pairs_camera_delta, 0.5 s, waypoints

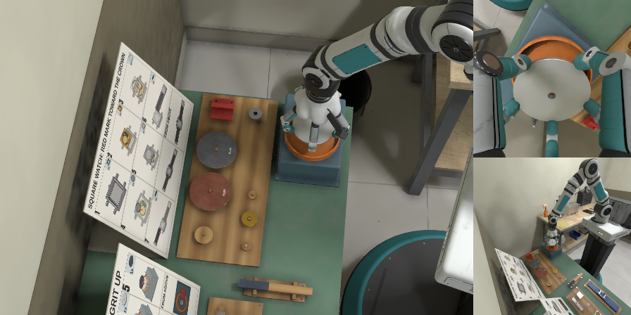R 180 -77 1837, 1 43 90, -90 -38 19, 92, tips 0 -53 146, 52 -17 146, 31 44 146, -32 44 146, -52 -17 146. Base. Camera 1778, -1 -43 -90

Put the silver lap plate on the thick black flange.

position x=+0 y=+5 z=+11 grip=-15 thumb thumb_x=+0 thumb_y=+15 thumb_z=-3 index index_x=-21 index_y=+7 index_z=-4 middle middle_x=-12 middle_y=-17 middle_z=-4 ring ring_x=+12 ring_y=-19 ring_z=-4 little little_x=+20 little_y=+10 little_z=-4 | base forward=+0 left=+0 turn_left=+0.0
